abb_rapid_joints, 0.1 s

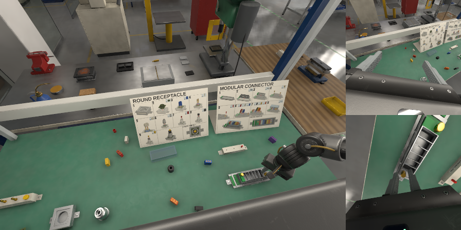R joints 17 74 -64 103 -47 -24 157, 267 -508 70, 0 0 -100, 79 61 0, 25. L joints 69 130 -90 131 -12 23 -113, 307 508 474, 77 -41 -49, -53 -84 -13, 110. Torso joints 939. Base. Head -11 52. Camera 124 -14 828, 61 -12 -79, -19 -98 0
T_ROB_R: MoveAbsJ [17.1,74.4,-64.2,103.4,-46.9,-24.4,157.0], vmax, fine, tool0;
T_ROB_R: g_MoveTo 25.4;
T_ROB_L: MoveAbsJ [69.2,130.0,-90.2,131.5,-11.7,22.7,-113.2], vmax, fine, tool0;
T_ROB_L: g_MoveTo 110.0;
Set_torso [939.5];
Set_base [0.0,0.0,0.0];
Set_head [-10.9,51.9];

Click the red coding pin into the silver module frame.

T_ROB_R: MoveAbsJ [17.6,76.0,-63.6,105.8,-48.5,-24.4,158.7], vmax, fine, tool0;
